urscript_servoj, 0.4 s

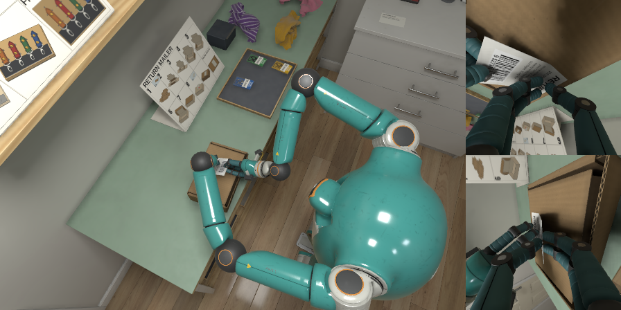R joints 106 36 -108 119 27 -78 -58, 512 -24 960, 84 8 -54, -53 -6 -84, 0, tips 0 -10 145, 12 6 146, -12 6 147. L joints 79 27 -52 68 71 -77 -82, 597 -6 944, 22 -33 -92, 69 71 -9, 3, tips 0 11 145, 12 -8 145, -12 -10 146. Torso joints 483. Base. Camera 239 362 2032, 24 -37 -90, -90 -44 -5
servoj([1.8529, 0.6324, -1.8899, 2.0816, 0.4707, -1.3656, -1.0049]) # right
rq_move(255) # right
set_thumb([0.000, -0.010, 0.145]) # right
set_index([0.012, 0.006, 0.146]) # right
set_middle([-0.012, 0.006, 0.147]) # right
servoj([1.3861, 0.4757, -0.9004, 1.1936, 1.2477, -1.3487, -1.4352]) # left
rq_move(249) # left
set_thumb([0.000, 0.011, 0.145]) # left
set_index([0.012, -0.008, 0.145]) # left
set_middle([-0.012, -0.010, 0.146]) # left
set_torso([0.483])
set_base([0.000, 0.000, 0.0000])

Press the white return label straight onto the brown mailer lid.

servoj([1.8638, 0.6384, -1.8834, 2.0863, 0.4805, -1.3651, -1.0108]) # right
set_thumb([0.000, -0.009, 0.145]) # right
set_index([0.012, 0.007, 0.146]) # right
set_middle([-0.012, 0.007, 0.147]) # right
servoj([1.3819, 0.4753, -0.9051, 1.1928, 1.2405, -1.3429, -1.4360]) # left
rq_move(243) # left
set_index([0.012, -0.014, 0.149]) # left
set_middle([-0.012, -0.010, 0.147]) # left
set_base([0.000, 0.000, 0.0001])
